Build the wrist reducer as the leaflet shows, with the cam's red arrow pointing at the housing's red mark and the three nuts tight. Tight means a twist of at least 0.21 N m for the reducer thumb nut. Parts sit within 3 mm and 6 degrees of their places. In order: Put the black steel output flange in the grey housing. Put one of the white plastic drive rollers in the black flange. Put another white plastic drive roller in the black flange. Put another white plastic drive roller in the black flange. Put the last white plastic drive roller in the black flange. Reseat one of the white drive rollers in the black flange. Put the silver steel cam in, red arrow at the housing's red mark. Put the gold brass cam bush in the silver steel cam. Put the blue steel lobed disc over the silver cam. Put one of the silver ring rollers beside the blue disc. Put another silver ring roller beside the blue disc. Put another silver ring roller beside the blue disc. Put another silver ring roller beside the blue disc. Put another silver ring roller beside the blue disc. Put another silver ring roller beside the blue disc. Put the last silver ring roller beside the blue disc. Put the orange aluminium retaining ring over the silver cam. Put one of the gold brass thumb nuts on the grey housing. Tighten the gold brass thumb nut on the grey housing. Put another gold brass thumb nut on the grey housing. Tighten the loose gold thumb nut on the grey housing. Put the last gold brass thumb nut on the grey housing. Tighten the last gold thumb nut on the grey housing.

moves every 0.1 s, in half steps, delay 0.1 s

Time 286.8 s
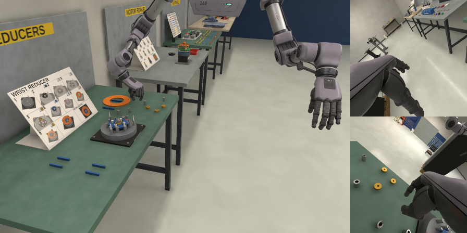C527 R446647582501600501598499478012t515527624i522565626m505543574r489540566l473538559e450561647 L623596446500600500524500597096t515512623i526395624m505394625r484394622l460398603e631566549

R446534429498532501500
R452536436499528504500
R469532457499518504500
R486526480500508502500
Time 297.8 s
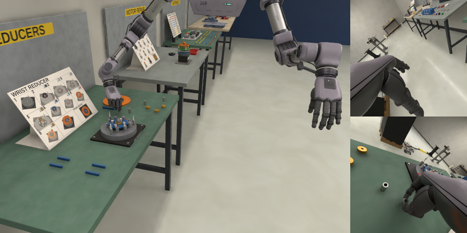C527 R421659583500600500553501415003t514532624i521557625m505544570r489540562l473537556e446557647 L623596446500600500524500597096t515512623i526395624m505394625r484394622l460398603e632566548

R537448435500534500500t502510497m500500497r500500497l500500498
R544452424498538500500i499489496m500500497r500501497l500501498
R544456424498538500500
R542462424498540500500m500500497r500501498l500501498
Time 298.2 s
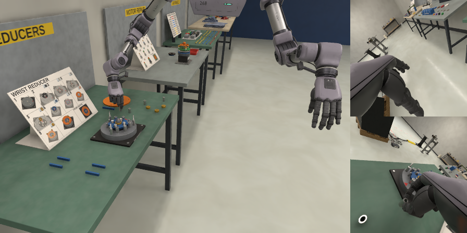C527 R429648568500600501529500404003t514532624i521556626m505544566r488541558l473538554e450558653 L623596446500600500524500597096t515512623i526395624m505394625r484394622l460398603e632566548

R540466423498540500500
R542470424500538500500
R541476426500538500500t503511497m500501498r500501499l500501499
R538488429500538502500
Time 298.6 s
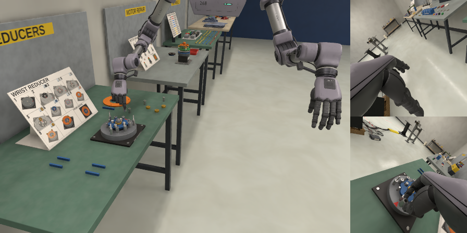C527 R438641552501600500501500400003t514532624i521556625m505544564r488542557l473539552e465569648 L623596446500600500524500597096t515512623i526395624m505394625r484394622l460398603e632566548

R534502436500534502500
R523518458500522500500
R511526482
R503520497500502502500
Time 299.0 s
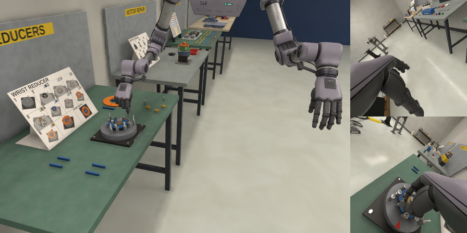C527 R443643542501600500484500401003t515532624i521556625m505545563r488542556l472539552e476576640 L623596446500600500524500597096t515512623i526395624m505394625r484394622l460398603e632566549

hold
R500502500
hold
hold
R498502500497500497500
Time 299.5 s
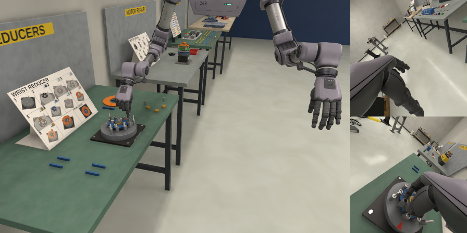C527 R443645542500600499484499401003t515532624i521556625m505545563r488542556l472539552e478577638 L623596446500600500524500597096t515512623i526395624m505394625r484394622l460398603e632566548

R496504499495500495500
R496508501497500497500
R498514500
R500524498
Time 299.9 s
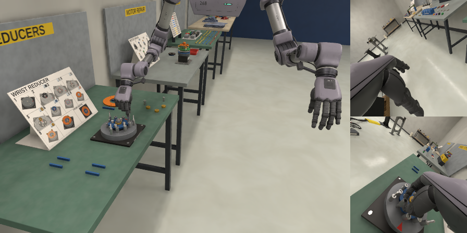C527 R443646542502600497484497401003t515532624i521556625m505545563r488542556l472539552e477577638 L623596446500600500524500597096t515512623i526395624m505394625r484394622l460398603e632566548

R502532499
R502530500
R500524500
hold
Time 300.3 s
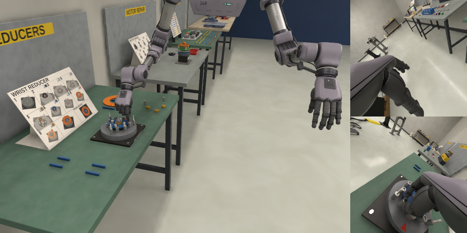C527 R443652542502600497484497401003t515532624i521556625m505545563r488542556l472539552e478577636 L623596446500600500524500597096t515512623i526395624m505394625r484394622l460398603e632566548

R500504500
R500502502
hold
Rt502508498i499493498l500501499
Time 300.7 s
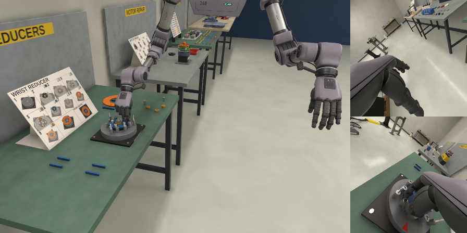C527 R443653542502600497484497401004t515532624i521556625m505545563r488542556l472539552e478578635 L623596446500600500524500597096t515512623i526395624m505394625r484394622l460398603e632566548

Rt501503499i500498499l500500499
Rt500499500i500501500l500499500
Rl500499501
Rt500499500i500501500
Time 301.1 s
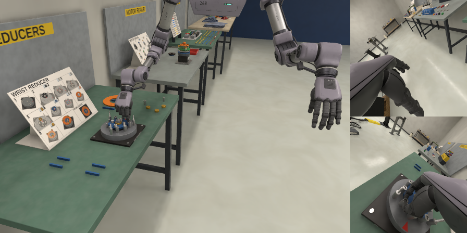C527 R443653542502600497484497401005t515530624i521557625m505545563r488542556l472539551e478578635 L623596446500600500524500597096t515512623i526395624m505394625r484394622l460398603e632566548

Ri500502500
Rt500497500i500504500
Rt500496500i500506500
Rt500497500i501506501
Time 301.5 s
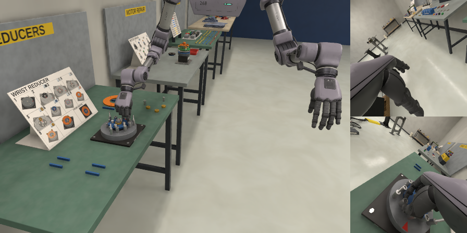C527 R443654542502600497484497401008t514528624i521558625m505545563r488542556l472539552e478578635 L623596446500600500524500597096t515512623i526395624m505394625r484394622l460398603e632566548

Rt500499500i500506501
R500498500t500502500
R500482508500504500500
R497466522500512500500t500501500m500500501r500500501l500500501
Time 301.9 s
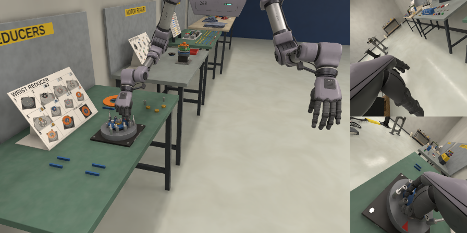C527 R443653542502600497483497401012t514527624i522564625m505545563r488542556l472539552e478577637 L623596446500600500524500597096t515512623i526395624m505394625r484394622l460398603e632566548

R492472548500522500500m500499505r500499505l500499504
R489484567502530500500m500499506r500498506l500499505
R489494576502536500500m500500506r500498507l500499505
R489500578502538500500m500500506r500499505l500499504
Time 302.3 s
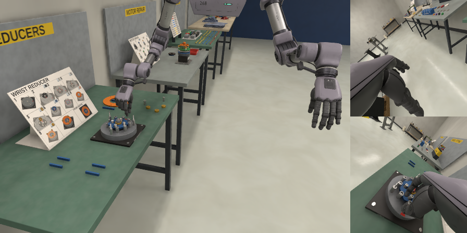C527 R441648553501600497465498406011t515528624i522565625m505544568r489541561l473538556e479574650 L623596446500600500524500597096t515512623i526395624m505394625r484394622l460398603e632566548

R489504578502536500500m500500505
R487504577502536500500m500499504r500500502
R487506575502536500500m500500502
R489510578502536500500
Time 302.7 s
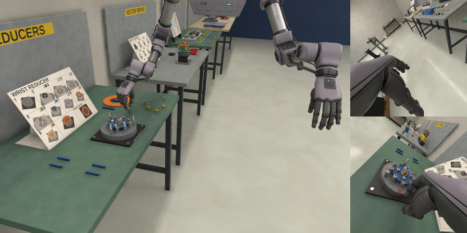C527 R438648570501600499441499419011t515528624i522565625m505543574r489540566l473537559e481568662 L623596446500600500524500597096t515512623i526395624m505394625r484394622l460398603e632566548

R489514578502536500500
R487514575502536500500
R488518571502534500500
R490522564502530500500
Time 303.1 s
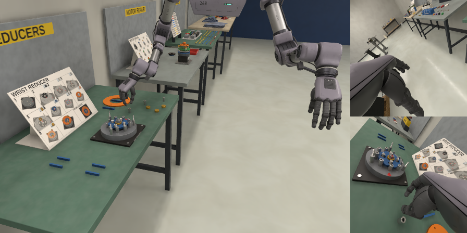C527 R436651587500600500421500438011t515528624i522565625m505544574r489540566l473537559e481564670 L623596446500600500524500597096t515512623i526395624m505394625r484394622l460398603e632566548

R495524544500522500500
R497524522500512500500
R498516508
R500504502
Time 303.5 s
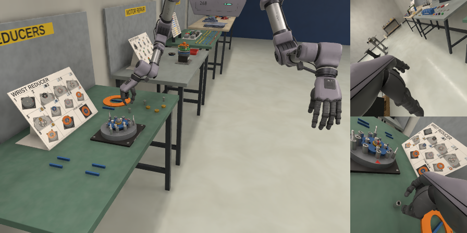C527 R435655595500600500414500449011t515528624i522565625m505544574r489540566l473537559e483563671 L623596446500600500524500597096t515512623i526395624m505394625r484394622l460398603e632566548

hold
hold
R503516495
R507532489
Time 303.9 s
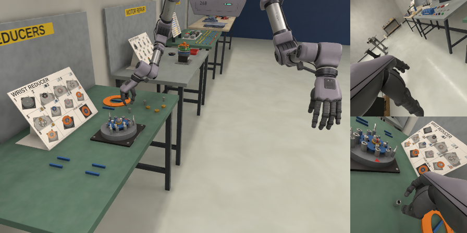C527 R435657595500600500414500450011t515528624i522565625m505544574r489540566l473537559e483564670 L623596447500600500524500597096t515512623i526395624m505394625r484394622l460398603e632566548

R507536489
R501530496
R500518500
R500504500
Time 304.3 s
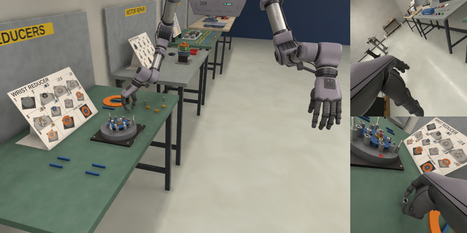C527 R436663594500600500414500450011t515528624i522565625m505544574r489540566l473537559e485568665 L623596446500600500524500597096t515512623i526395624m505394625r484394622l460398603e632566549

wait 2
Rt501503500i500497500
Rt501505500i500495500
hold
Rt500504500i500495500
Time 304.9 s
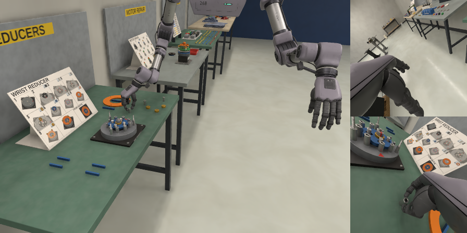C527 R436663594500600500414500450005t515532624i522561626m505544574r489540566l473537559e485567665 L623596446500600500524500597096t515512623i526395624m505394625r484394622l460398603e632566548

Rt500504500i500495500
Rt500501499i500497499
Rt501506498i500494497m500500498r500500498l500501499
Rt501510497i499491496m500500497r500500497l500500497
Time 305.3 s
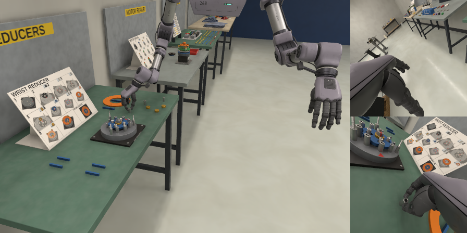C527 R436663594500600500414500450004t515532624i521559626m505544574r489540566l473537559e485567665 L623596446500600500524500597096t515512623i526395624m505394625r484394622l460398603e632566548

R497490495t501511497i499491497m500500497
R494470484500502502500i499491497m500500497r500500497l500500498
R488452466500506502500i499490496m500500497r500500497l500500498
R483442442500508500500t503510497m500500497l500500498
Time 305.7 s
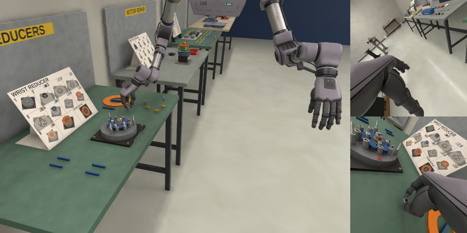C527 R435659592500600500413500451002t514534624i521558625m505544570r489540562l473538556e485567666 L623596446500600500524500597096t515512623i526395624m505394625r484394622l460398603e632566548

R477440426500510500500m500500497r500500497l500500498
R475442420500512500500
R475448418500512500500i499490497m500500497r500501497l500501498
R476452416502510500500
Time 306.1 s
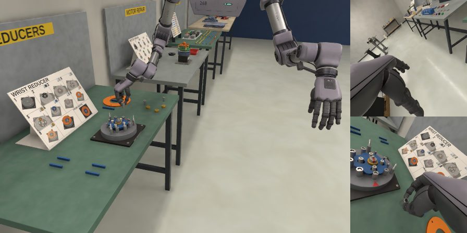C527 R430646576500600500409500458002t514534624i521558625m505544567r489540559l473538554e481570660 L623596446500600500524500597096t515512623i526395624m505394625r484394622l460398603e632566548

R474454415502512500500t504510497m500500497r500501498l500501498
R472458413500512500500
R471468410500512500500
R472480406500514500500m500501499r500501499l500501499
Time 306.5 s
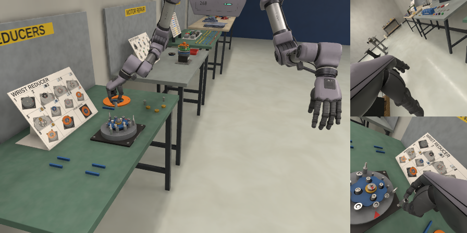C527 R423636554500600500406500467002t515534624i521558625m505544563r488541557l473539552e478577637 L623596447500600500524500597096t515512623i526395624m505394625r484394622l460398603e631566549

R477504418500512500500
R482534440500508502500
R489548468500504502500
R497544489
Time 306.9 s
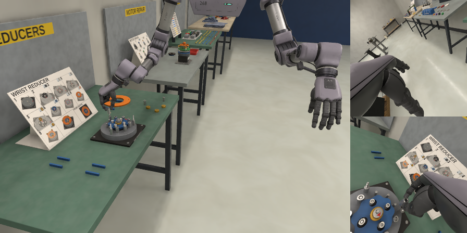C527 R419642541500600500404500473003t515534624i521558625m505545563r488542556l472540551e479579620 L623596446500600500524500597096t515512623i526395624m505394625r484394622l460398603e631566549

R499528498
hold
R500502500500500500500
hold
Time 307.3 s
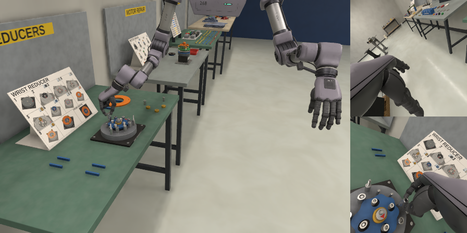C527 R419645540500600500404500474003t515534624i521558625m505545563r488542556l472540551e479579618 L623596446500600500524500597096t515512623i526395624m505394625r484394622l460398603e632566549

hold
R501502502497500503500
R503506503494500507500
R503510503
R502512500499500504500
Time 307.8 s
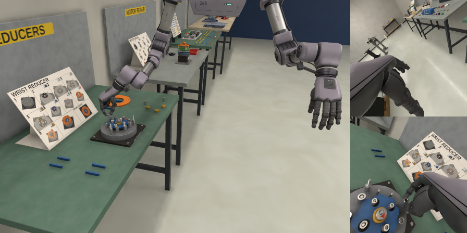C527 R419646541498600498404497474003t515534624i521558625m505545563r488542556l472540551e480579619 L623596446500600500524500597096t515512623i526395624m505394625r484394622l460398603e632566548

R502512500497500512500
R506512501496500517500
R504514501
R499514498500500500500
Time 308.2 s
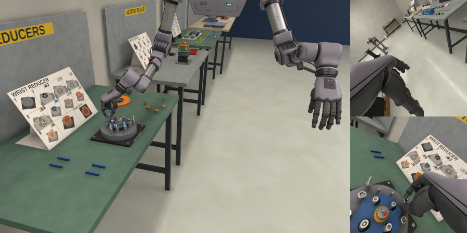C527 R420649541489599496404488474003t515534624i521558626m505545563r488542556l472540551e483580619 L623596446500600500524500597096t515512623i526395624m505394625r484394622l460398603e632566548

R496518499502500490500
R496522501502500484500
R496518499
R498510500501500496500
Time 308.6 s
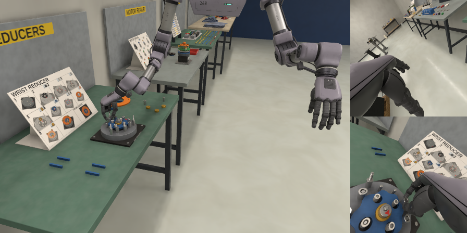C527 R419653541496600497404495474003t515534624i521558626m505545563r488542556l472540551e481580617 L623596446500600500524500597096t515512623i526395624m505394625r484394622l460398603e632566548

hold
hold
Rt502507498i499492497r500501500
Rt501502499i500497499r500501500
Rt500499500i500501500r500499500
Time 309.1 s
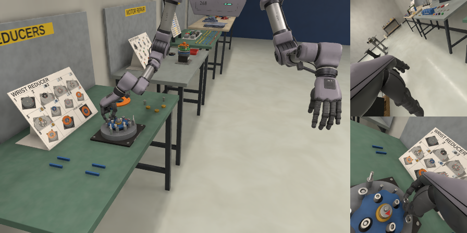C527 R419653540497600497404496474003t515534624i521558626m505545563r488543556l472540551e481580617 L623596446500600500524500597096t515512623i526395624m505394625r484394622l460398603e632566548

Rr500499500
Rt500499500i500501500
Rt500498500i500501500
Rt500496501i500503500
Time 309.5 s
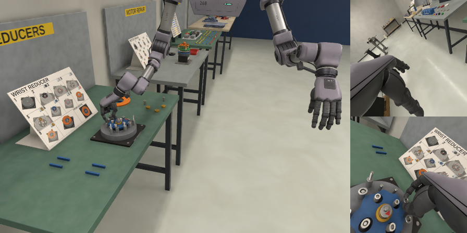C527 R419653540497600497404496474004t515533623i522560626m505545563r488542556l472540551e481580617 L623596446500600500524500597096t515512623i526395624m505394625r484394622l460398603e632566548

Rt500494501i500504500
Rt500494501
Rt500494501
R504500501t500494501
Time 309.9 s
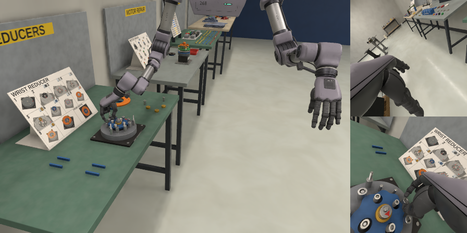C527 R419653540497600497404496474009t515531623i522564626m505545563r488542556l472540551e481580616 L623596446500600500524500597096t515512623i526395624m505394625r484394622l460398603e632566548

R504486501
R506468500t500496500
R523454491502500499500t500501500i500501500m500499504r500499504l500499503
R544454482503502497500t500503500m500499506r500499505l501498505
